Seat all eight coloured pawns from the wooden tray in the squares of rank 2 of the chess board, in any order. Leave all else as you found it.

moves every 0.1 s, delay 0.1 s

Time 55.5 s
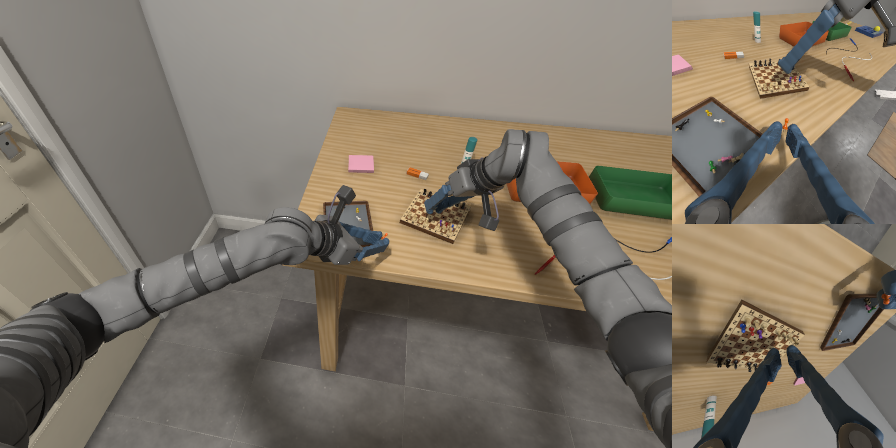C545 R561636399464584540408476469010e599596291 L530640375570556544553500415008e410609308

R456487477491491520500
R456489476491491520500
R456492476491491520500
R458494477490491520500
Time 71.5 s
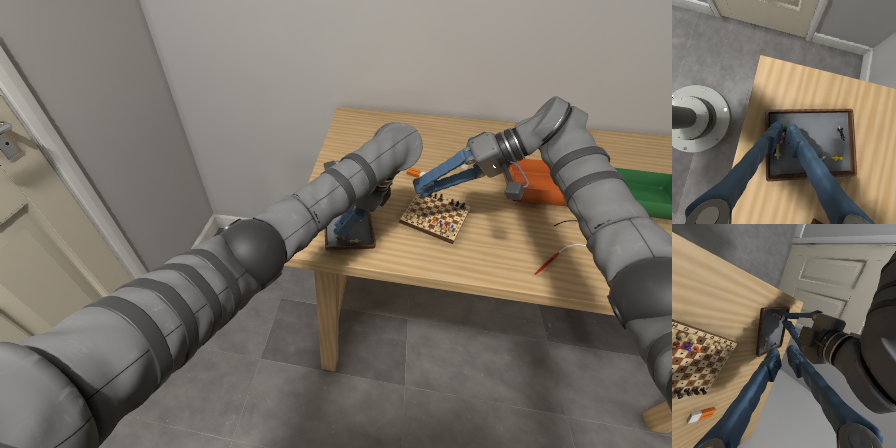C545 R548614390422562510440430462010e596581300 L508645389462592505513499599006e475589325

hold
hold
L500500500500500500506
hold
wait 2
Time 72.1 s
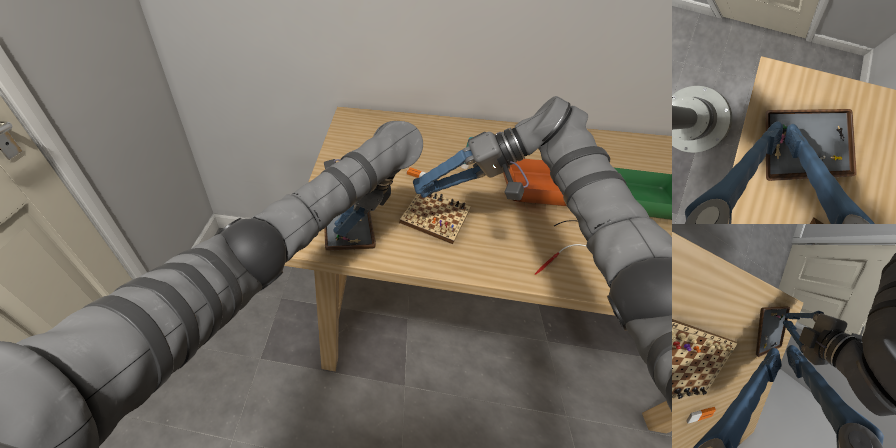C545 R548614390422562510440430462010e596581300 L508644389461592505513500599006e475589325

hold
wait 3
L501504501500505503500
L501508502501510505500
L501512503501515507500
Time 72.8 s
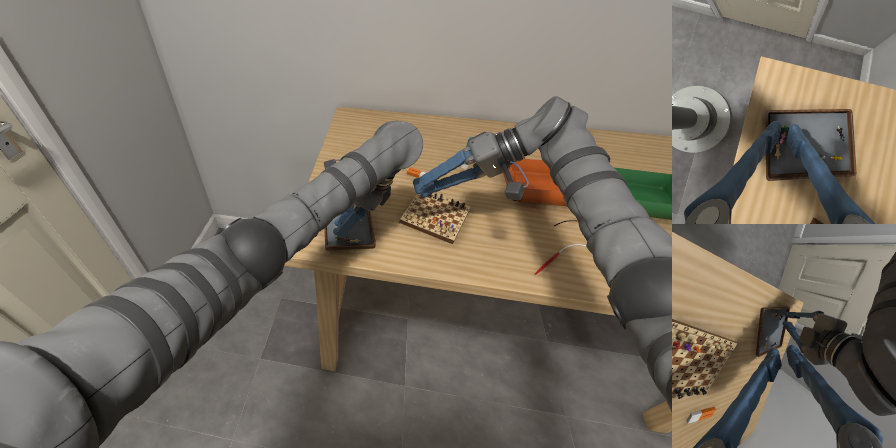C545 R548614390422562510440430462010e596581300 L508644389461592506513500599012e475589325

L501513503501515507500
L500512502501511505500
L501511501
L500509500
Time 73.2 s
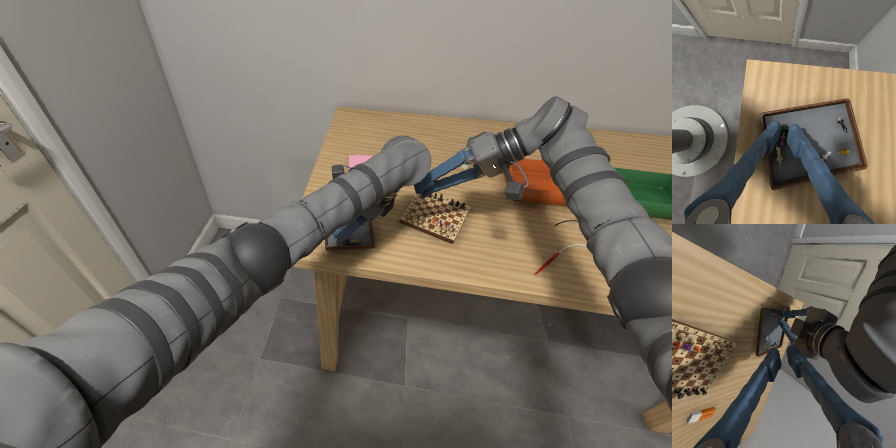C545 R548614390422562510440430462010e596581300 L508649390455588513529501596012e476590324

L500508500
L500506500
L499506501
hold
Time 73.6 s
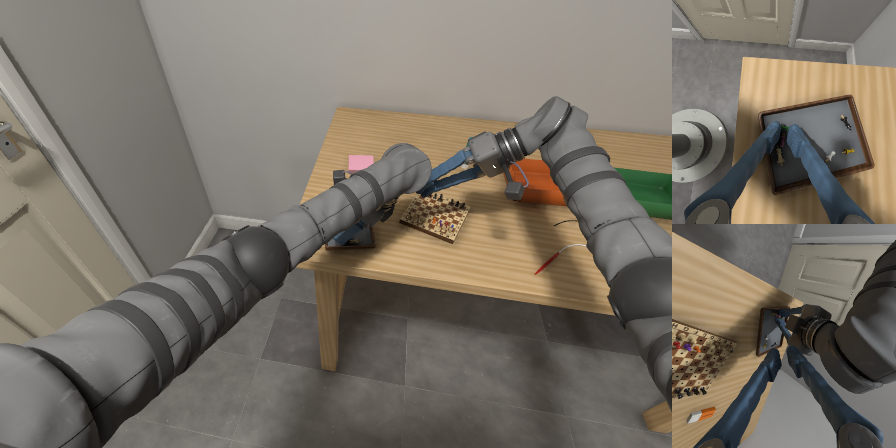C545 R548614390422562510440430462010e596581300 L508651390455588514531500595012e476591323

L499505500
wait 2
L499504500500500500497
hold
L499504500500500500497
L499504499500500500504
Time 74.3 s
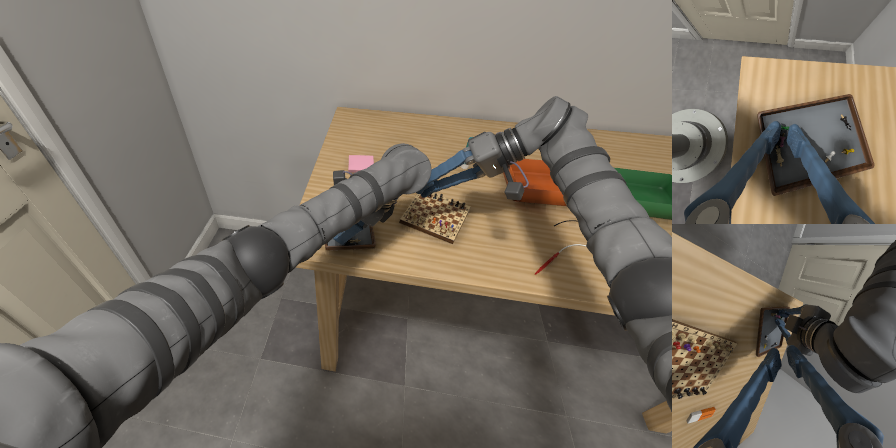C545 R548614390422562510440430462010e596581300 L508651390455588515531500595012e476591324

L499504499500499500490
hold
L499504499499500500505
hold
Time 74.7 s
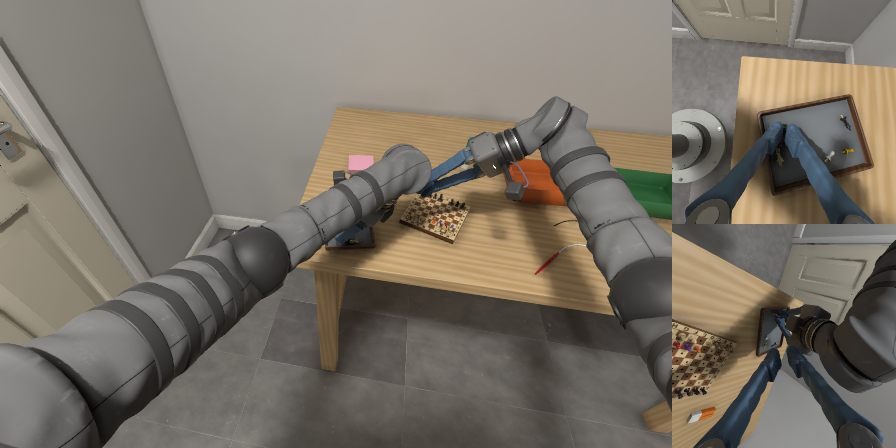C545 R548614390422562510440430462010e596581300 L508651390455588515531499595003e476591324

L497498500499500500500
L498481500
L499473500500500500497
L501477500
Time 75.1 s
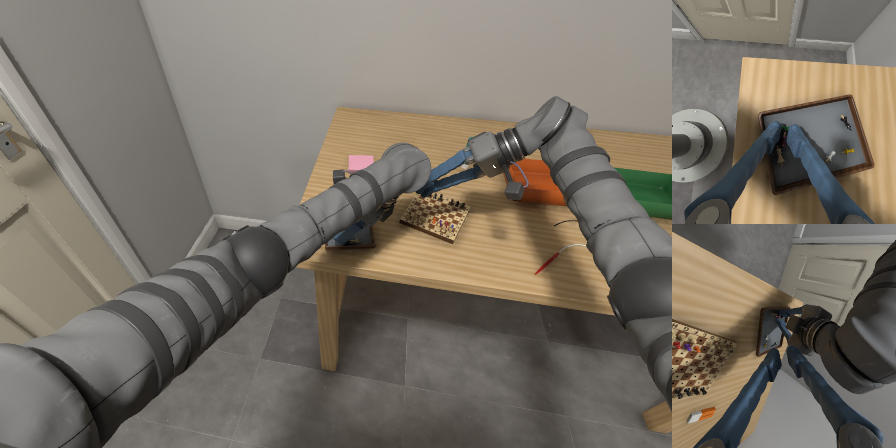C545 R548614390422562510440430462010e596581300 L508650390455588514531500595011e476591324

hold
hold
hold
hold
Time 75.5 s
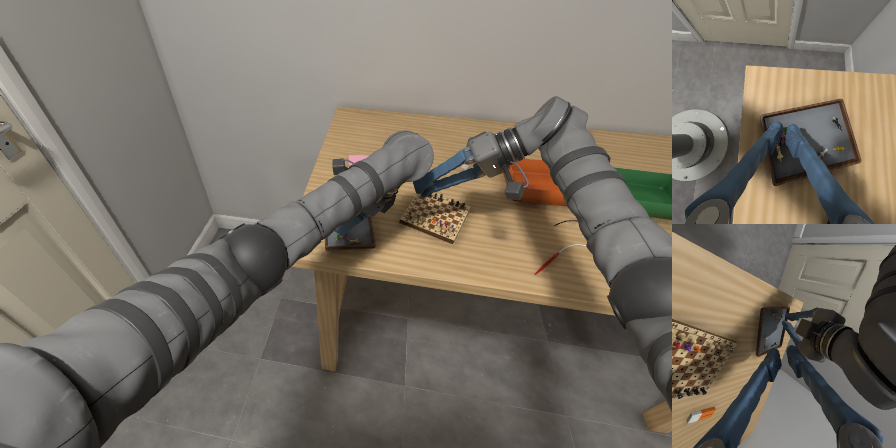C545 R548614390422562510440430462010e596581300 L508644390455588515531500595006e475591324

hold
L502497499503498493500
L505495497506496486500
L508493493508494480500
L512492490509493478500
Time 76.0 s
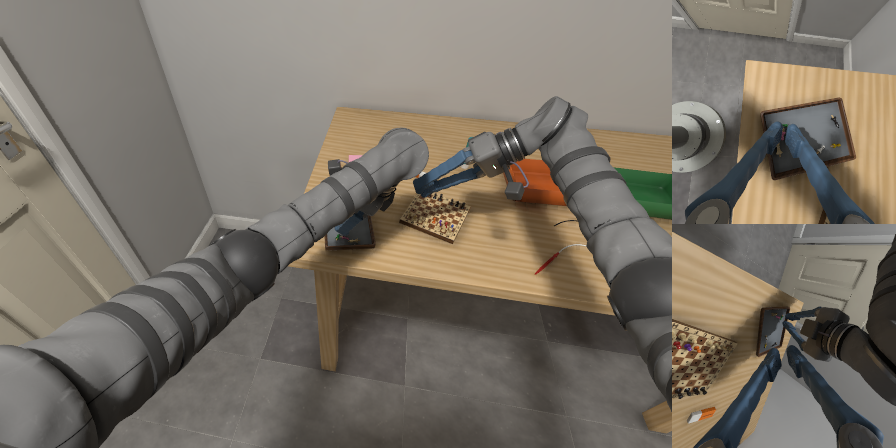C545 R548614390422562510440430462010e596581300 L509643389463591517529494596006e472593324

L515493487508493477500
L516495486507493477500
L517497485506493477500
L517498486505490477500
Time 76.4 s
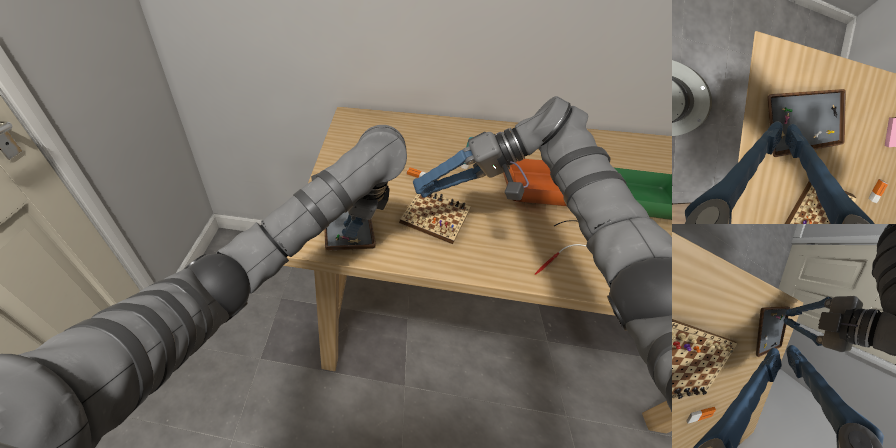C545 R548614390422562510440430462010e596581300 L513641386484596523519480596006e461603321

L513498490504474476500
L508499494502459474500
L509499494500461474500
L513499491500474474500
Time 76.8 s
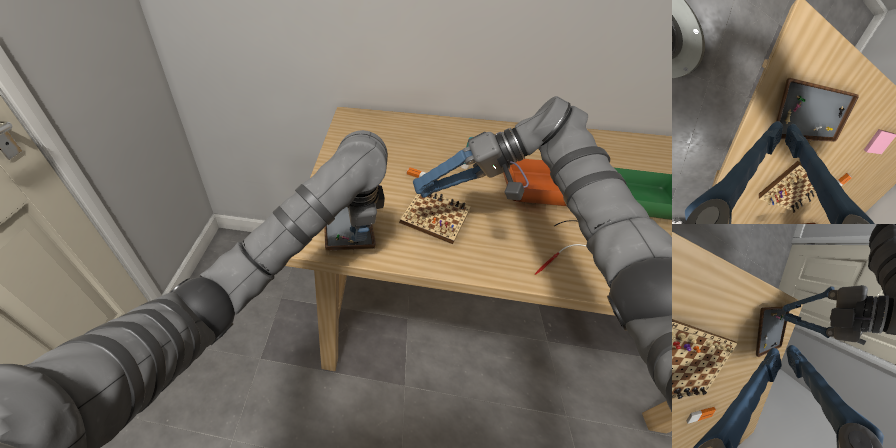C545 R548614390422562510440430462010e596581300 L518640382504596528487473595006e455610316

L516499488501487476500
L518499487501492476500
L519499487501494476500
L520498488500494475500
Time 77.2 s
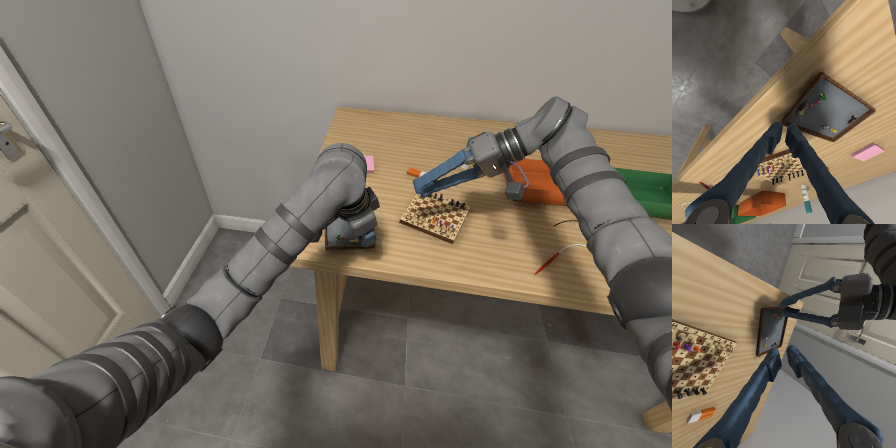C545 R548614390422562510440430462010e596581300 L523640378527591531456483588006e450618309

L518498492500495475500
L516498495499495477500
L509499499499497484500
hold
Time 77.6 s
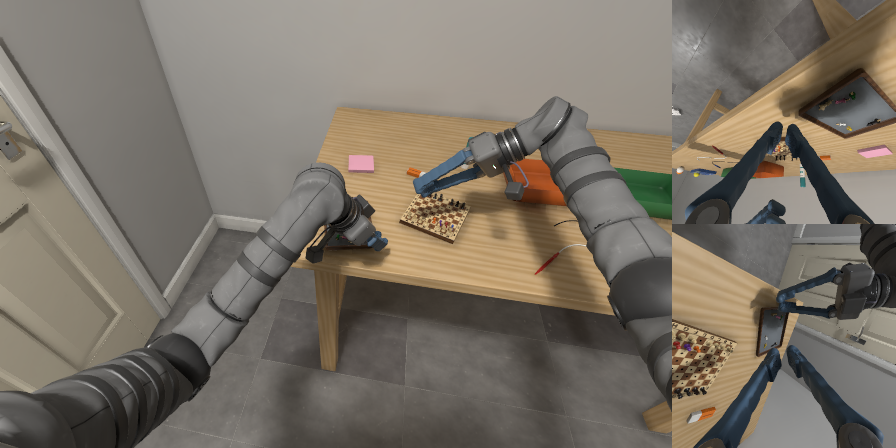C545 R548614390422562510440430462010e596581300 L529639375549581533447497585006e446624301

hold
L500500500500500499500
hold
hold
R493508495
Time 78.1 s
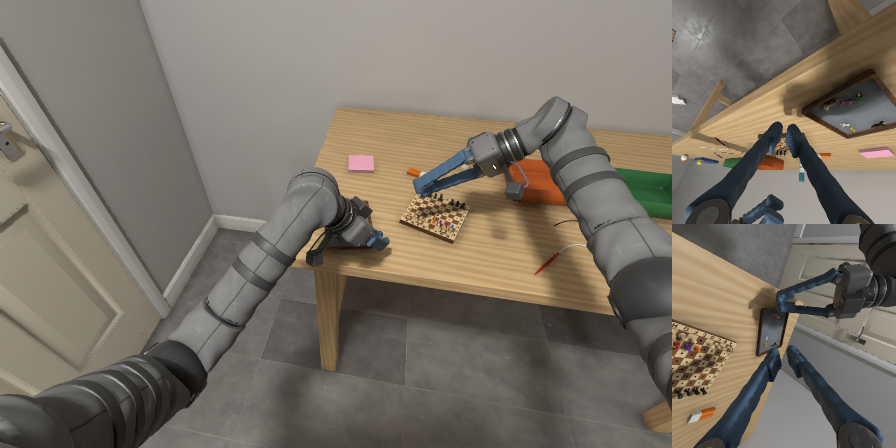C545 R548614390422562510440430462010e596581300 L530639375553578533447500585006e445626299

R485518490
R474531483
R468538480
R468538480
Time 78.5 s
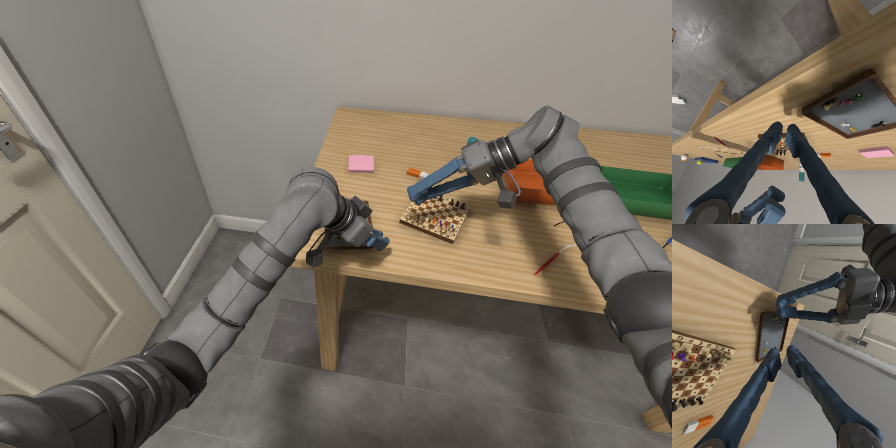C545 R544619387422562510440430462010e597587298 L530639375553578533447500585006e444626299

R473532483
R483520489
hold
hold
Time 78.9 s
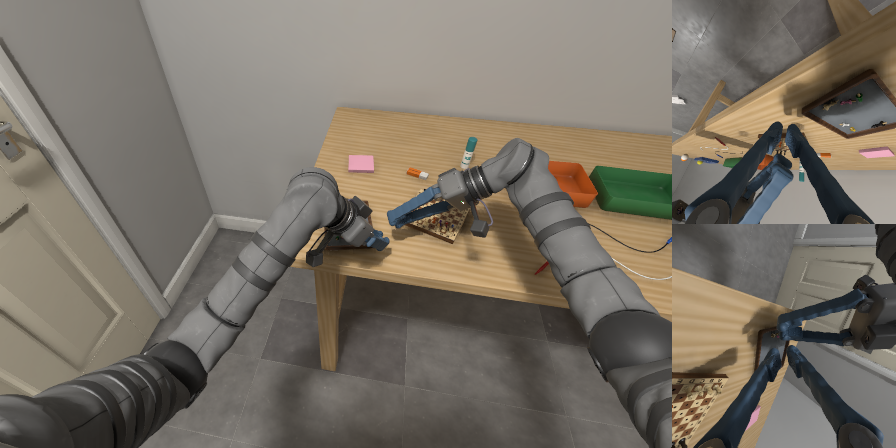C545 R535630381422562510440430462010e595598292 L530639375553578533447500585006e444626299

hold
hold
R503497501 L494501500498499508506
R505494503 L487502501497498516500e511489515
R509490505 L480503507496498522500
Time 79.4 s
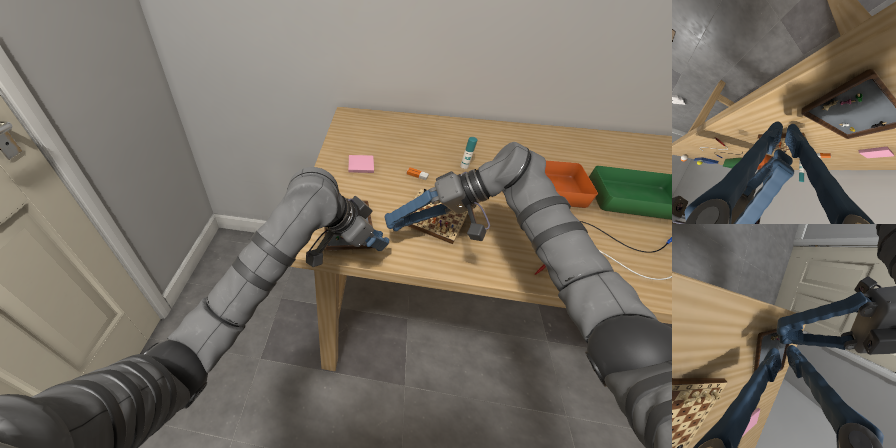C545 R534631381422562510440430462010e595598292 L530639375552579533447500585006e445626299

R511488507 L475503513495498524500
R512486508 L472503519494498525500
R512485509 L474503520495501525500
R512485508 L481502514499519526500
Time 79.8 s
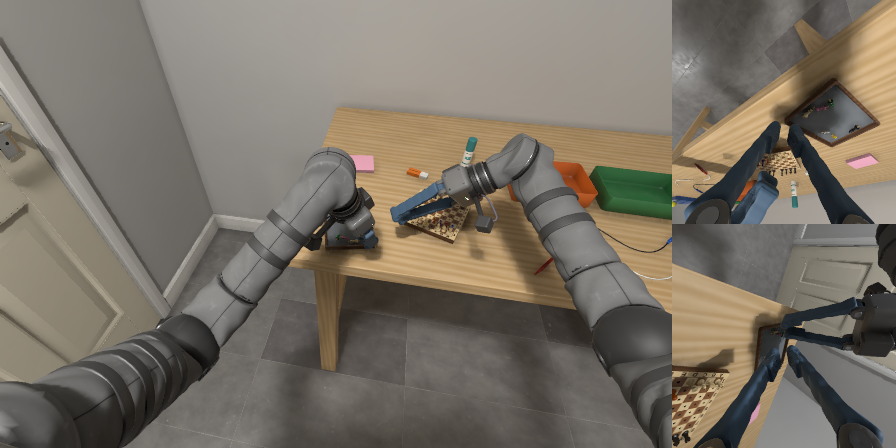C545 R538627383422562510440430462010e596595294 L522641378529591529446490584012e450619308

R512485508 L489501507503540527500
R513485508 L495500502504557527500
R513485508 L497500502502560526500
R513485508 L491502508497543525500
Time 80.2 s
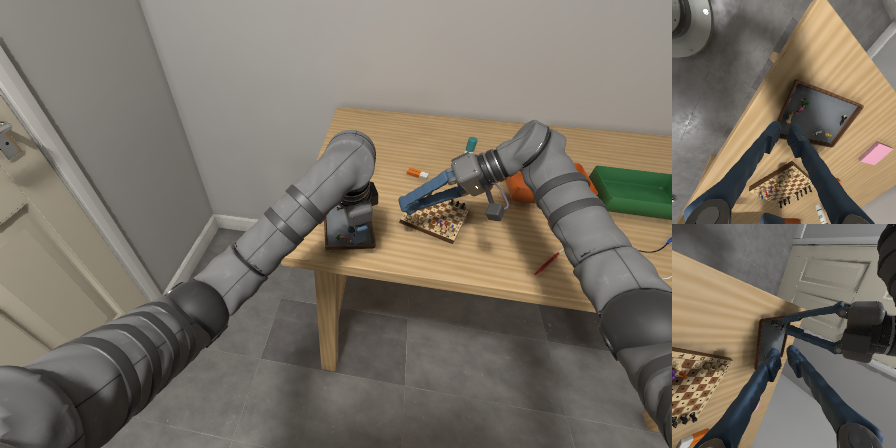C545 R542622386422562510440430462010e597590296 L517641382509596525484476596012e452610316

R512485508 L484505515494523524500
R512485508 L479508520493507524500
R511486508 L478510521492500523500
R508490505 L482511517492498523500
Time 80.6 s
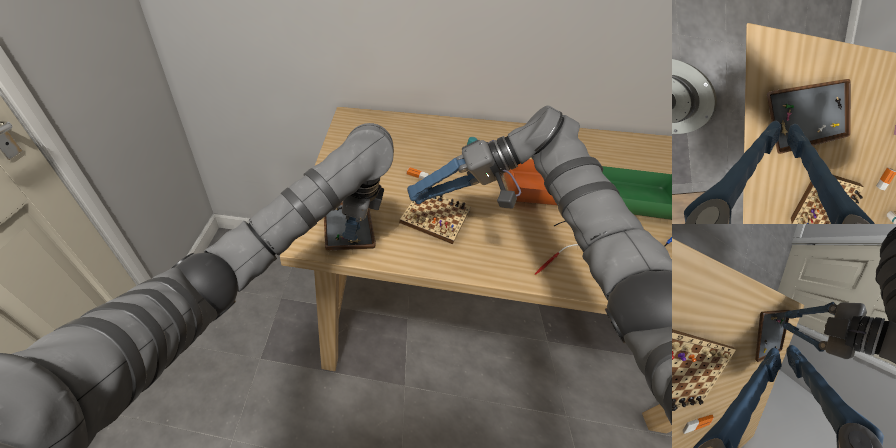C545 R546617388422562510440430462010e597584299 L513643386490597520527484595012e457602322

R505494503 L487511511493497522500
L492508505496499516500
L497504502499499509500
R500500500
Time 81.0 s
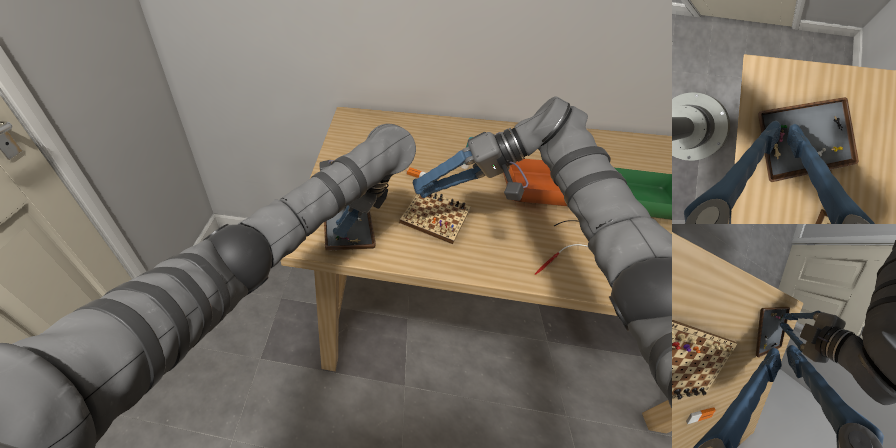C545 R548614390422562510440430462010e597580300 L508646391465593511527499596012e471591325

hold
L501500500500500500500
hold
hold
hold
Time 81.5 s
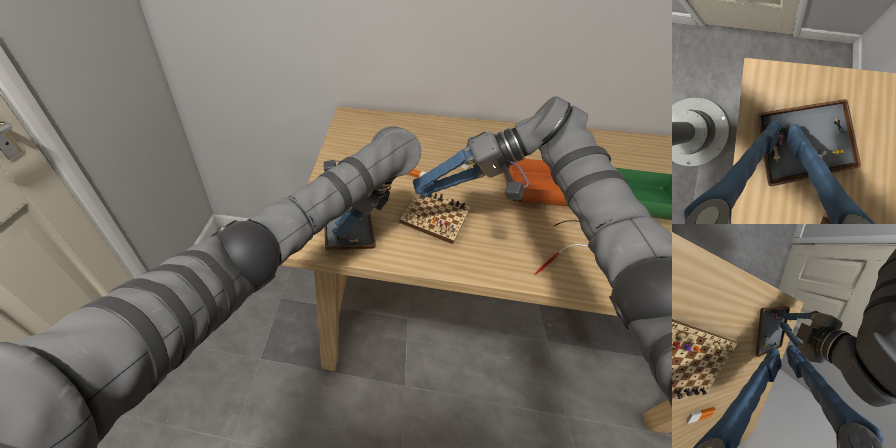C545 R548614390422562510440430462010e597580300 L508647391462592511527500596012e473590325

L500504498501497505500
L499507496502494509500
L500510496502494508500
L499510498502496505500
L499509499
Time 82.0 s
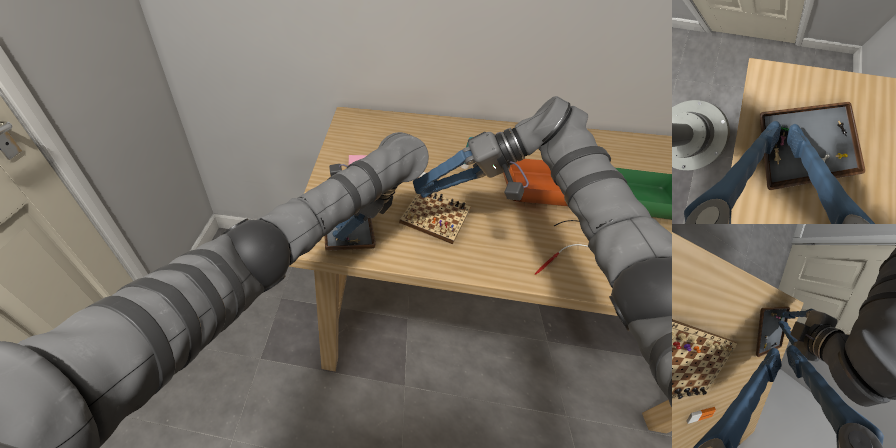C545 R548614390422562510440430462010e597580300 L508648390456589510523500597012e477589324

L500507500
L500506500
L499506500
L499505500
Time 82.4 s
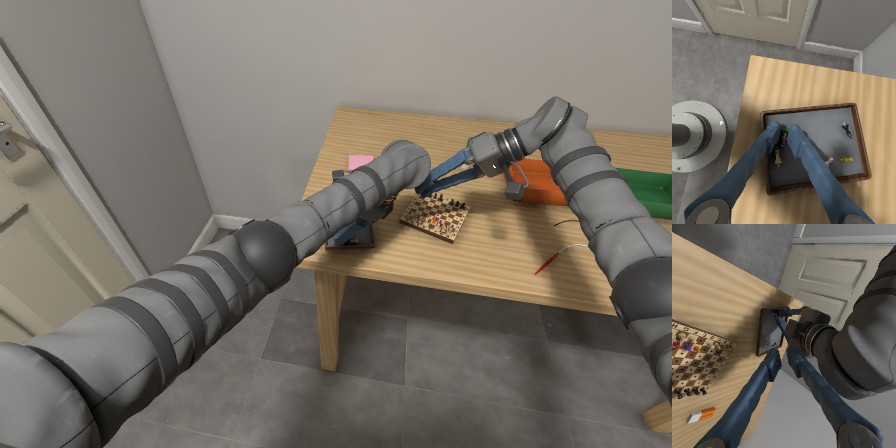C545 R548614390422562510440430462010e597580300 L507651390454588510521500598012e479589324

hold
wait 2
L499504500500500500496
hold
L499504500500500500496
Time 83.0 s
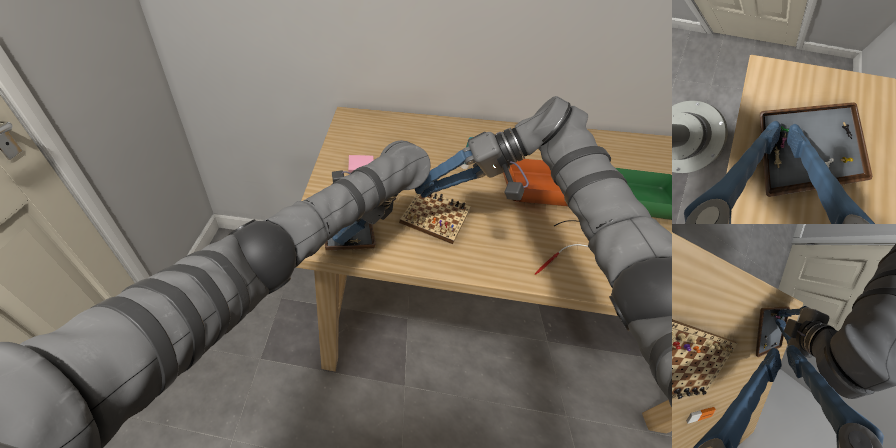C545 R548614390422562510440430462010e597580300 L507651390454588510521500598012e479589324

hold
L500495499
L500480499
L501472500
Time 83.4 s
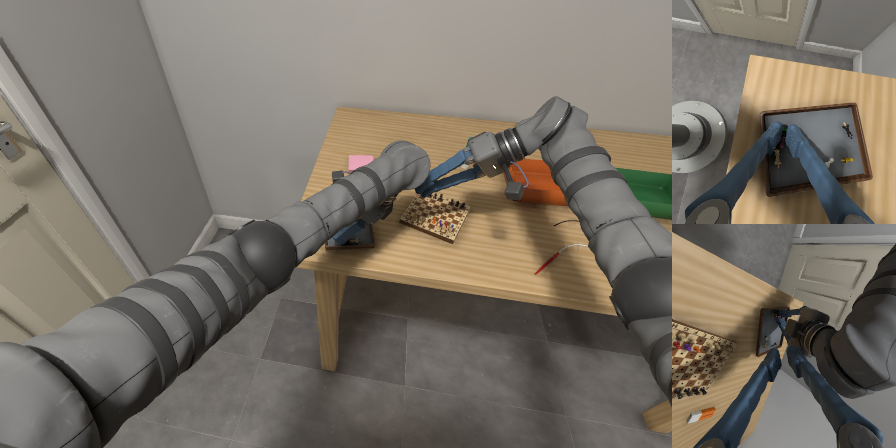C545 R548614390422562510440430462010e597580300 L507651390454588510521500598007e479589324

L500477500
hold
hold
L500500500
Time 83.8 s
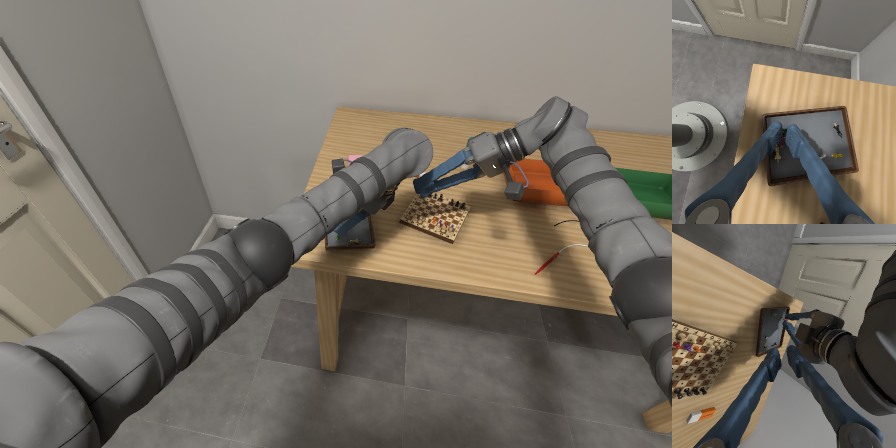C545 R548614390422562510440430462010e597580300 L507644390454588510521499598007e478589324

hold
hold
L503497499503498493500
L506494497506497486500
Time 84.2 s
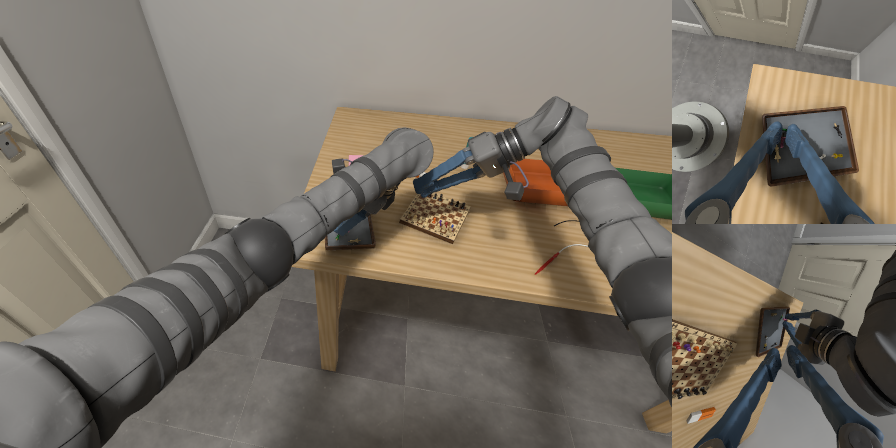C545 R548614390422562510440430462010e597580300 L507644390454588510521500598007e478588324

L509493493508496480500
L512492489508495478500
L515494487508495478500
L516495486507494478500
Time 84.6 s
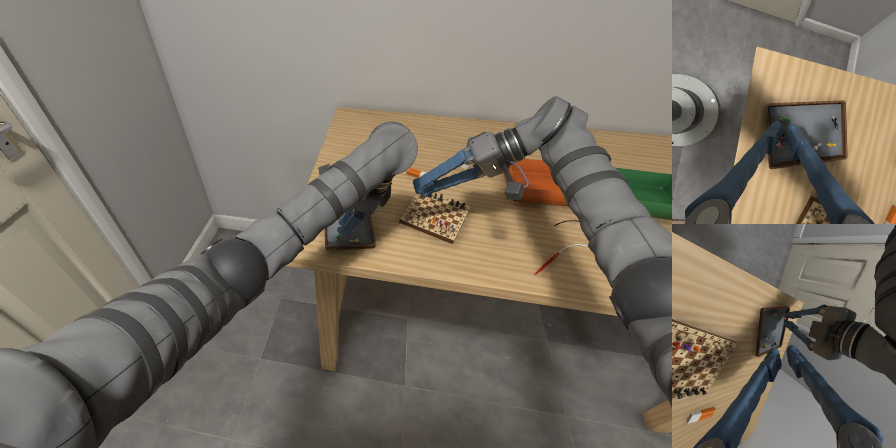C545 R548614390422562510440430462010e597581300 L511642387474595517515487598007e468597323

L517497486507494478500
L517498486506491477500
L513499490505475476500
L509499494503460475500
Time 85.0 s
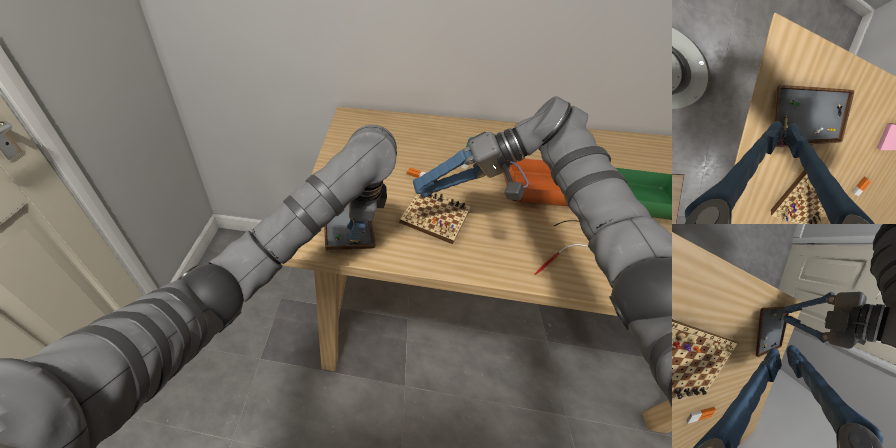C545 R548614390422562510440430462010e597581300 L516641382498597524502476597007e458606319

L509499494501462475500
L513499491501475476500
L516499488502488476500
L519499487503494476500
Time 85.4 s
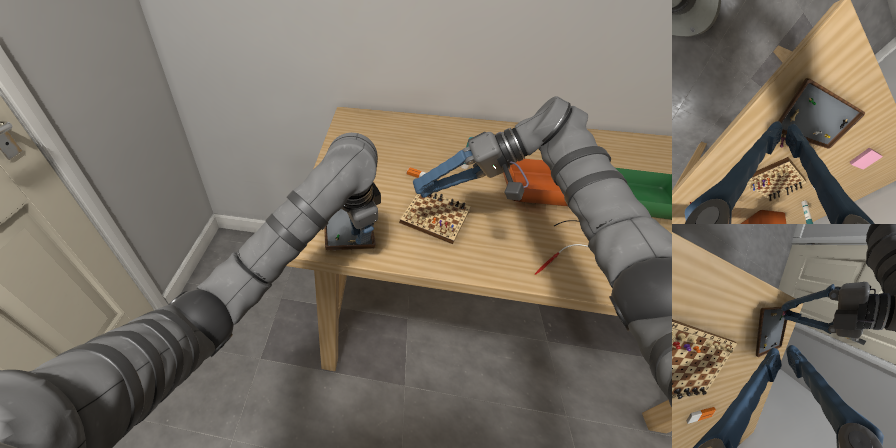C545 R548614390422562510440430462010e597581300 L520640380516595528459481589007e454614313

L520498487503496476500
L520498488502496477500
L519498492501497476500
L516499496501497477500
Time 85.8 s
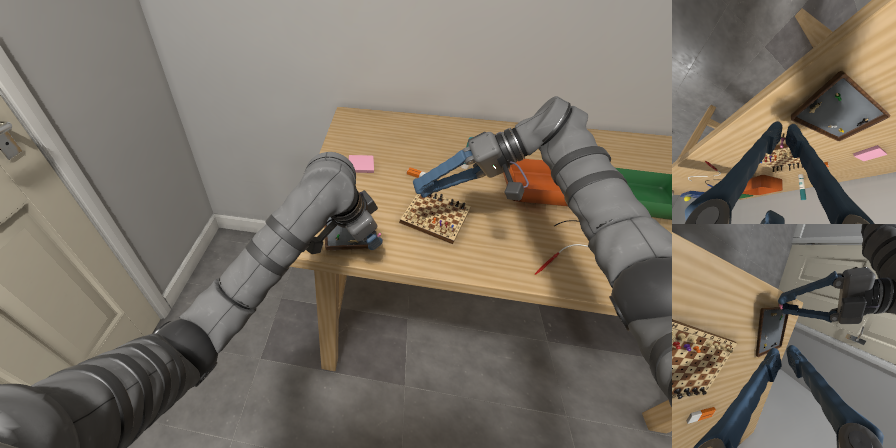C545 R548614390422562510440430462010e597581300 L527640376539586532450491586007e448621305

L510499499501498484500
hold
hold
L500500500500500499500
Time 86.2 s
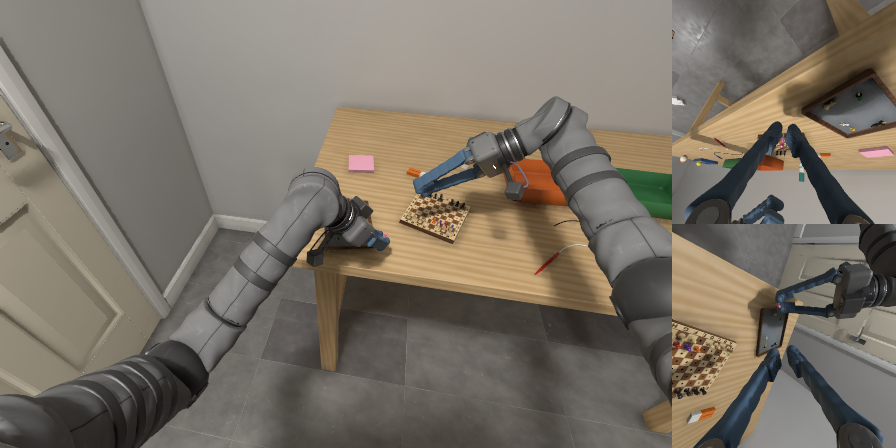C545 R548614390422562510440430462010e597581300 L530639375552578533447499585007e445626299

hold
hold
R493508496
R485518491
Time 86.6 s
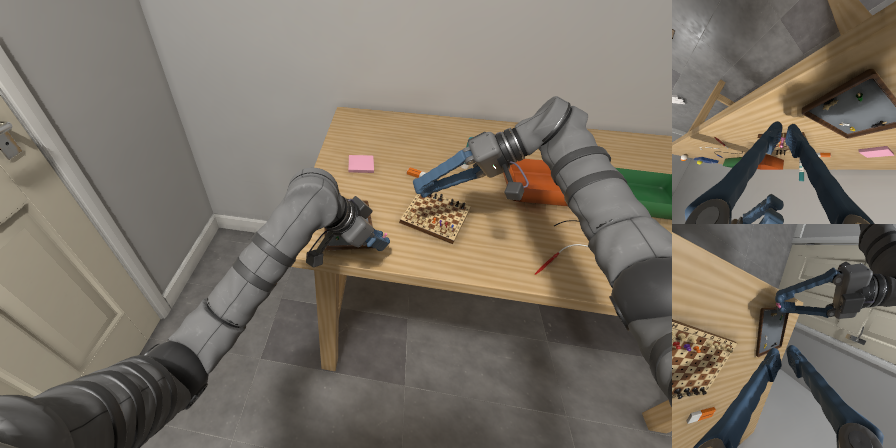C545 R548614390422562510440430462010e597581300 L530639375553578533447500585007e445626299

R474531483
R468538479e494544481 Le503502498
R468538479
R473532483
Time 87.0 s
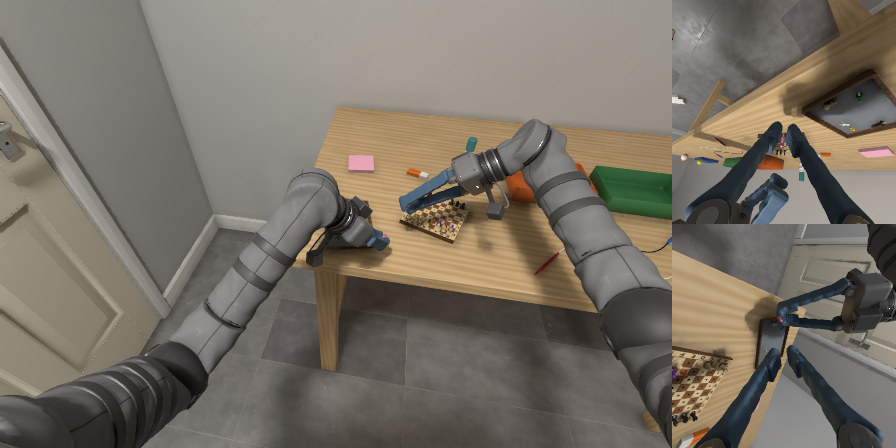C545 R540624384422562510440430462010e597590296 L530639375553578533447500585007e445626298

R484520490
hold
R498502498
hold
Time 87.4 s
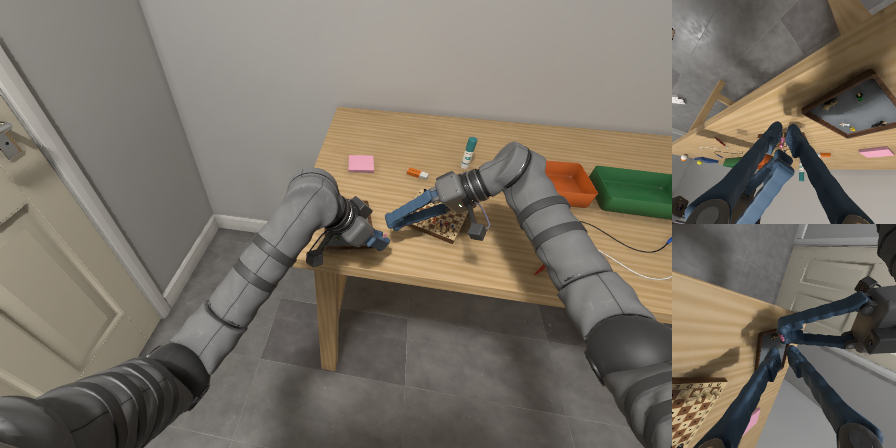C545 R534631381422562510440430462010e594598292 L530639375553578533447500585007e446626298

hold
hold
R494506497498500502500
R489512494497500504500
R488515493
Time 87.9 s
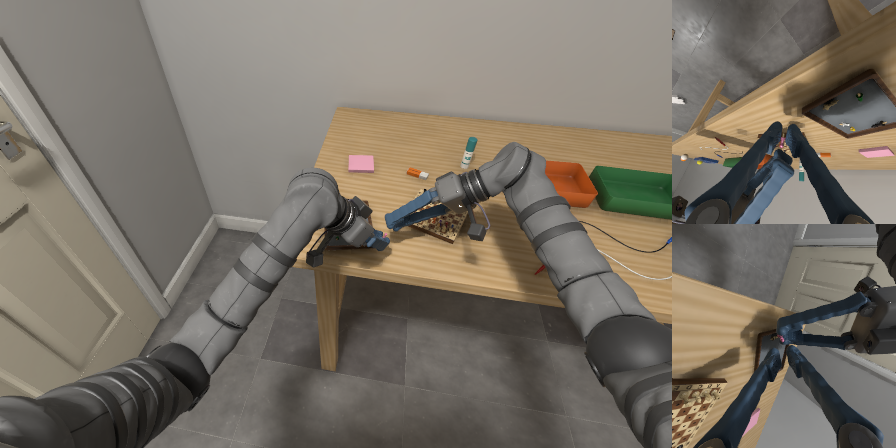C545 R534631381422561510440429462010e594599292 L530639375553578533447500585007e446626298

R492512495
R496507498
hold
hold
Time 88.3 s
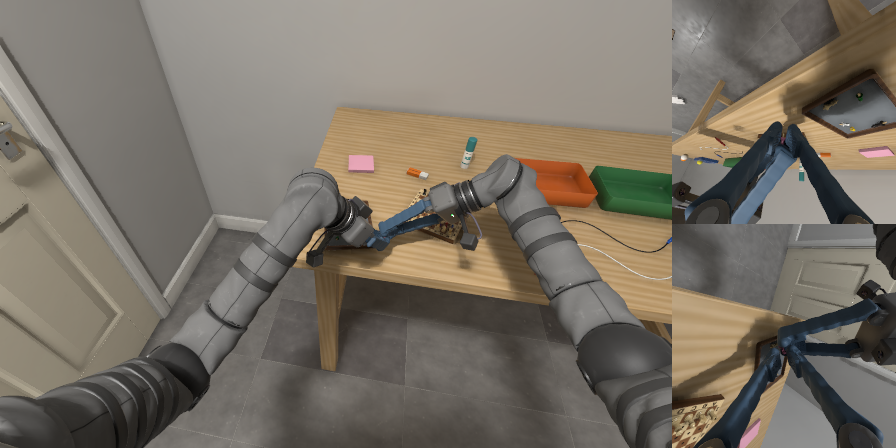C545 R531635379420559508442427464010e592601291 L530639375553578533447500585007e446626298

hold
R500500500500500500496
hold
hold
hold
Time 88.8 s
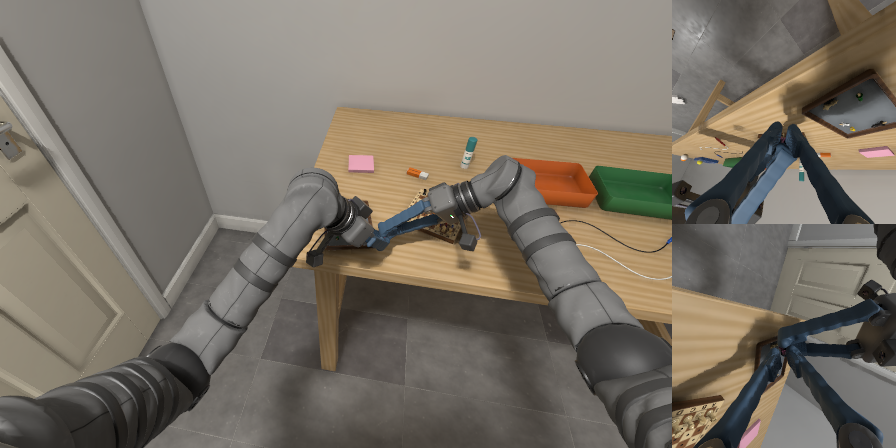C545 R531636379420559508442427464005e592601291 L530639375553578533447500585007e446626298

hold
hold
L500500499500500500505
hold
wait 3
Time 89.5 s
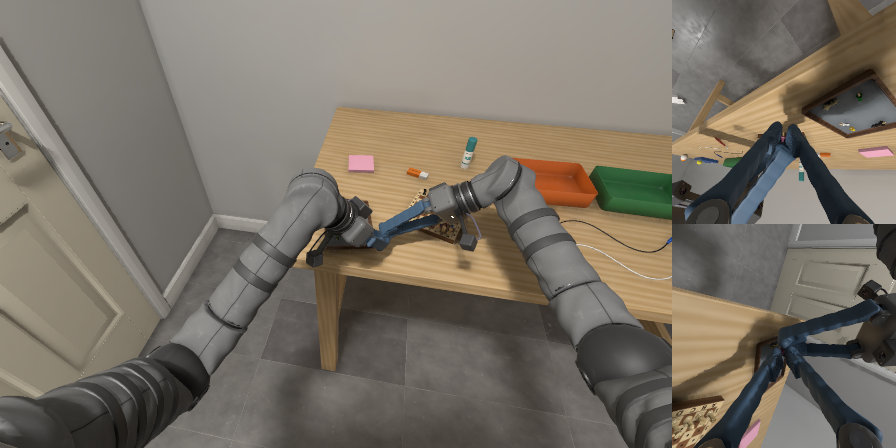C545 R531636379420559508442427464004e592601291 L530639375553578534447500585007e446626298

hold
L496506498
L488515493
L485519490
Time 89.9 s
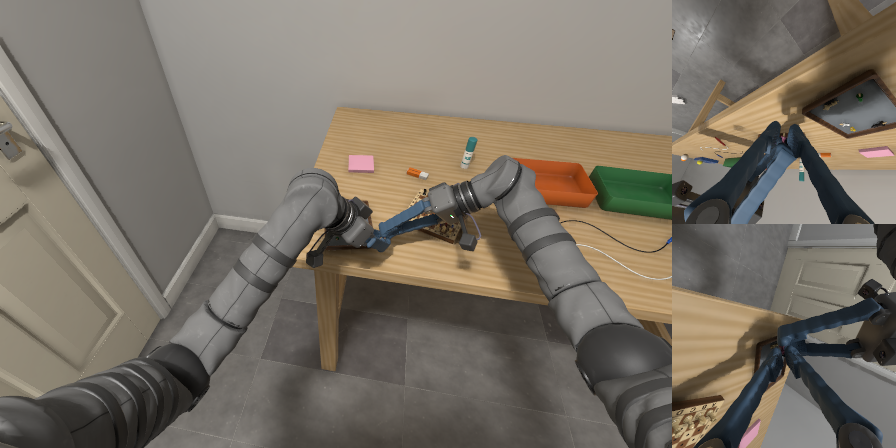C545 R531636379420559508442427464004e592601291 L530640375553578533447500585012e445627298

hold
L495506497
hold
hold
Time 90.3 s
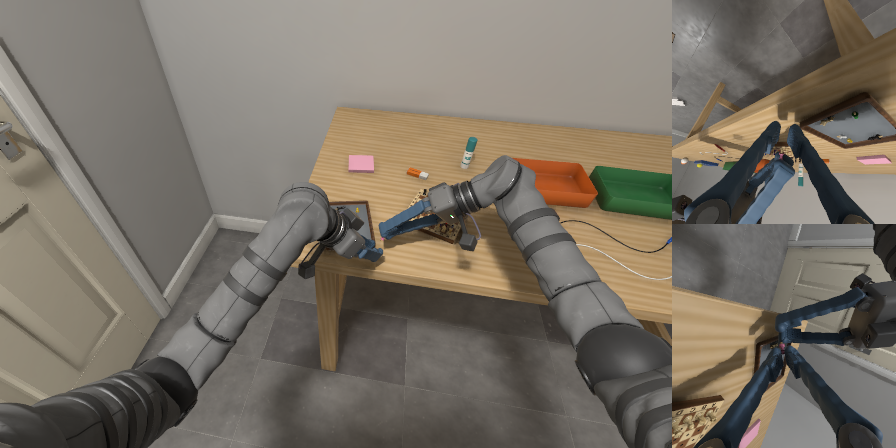C545 R531636379420559508442427464004e592601291 L526644372553578534447500585012e441629294

hold
R507498505503503494500 L492500501495498504500
R515496511507506488500 L482499503490496509500
R525495520509508483500 L471497510487494512500
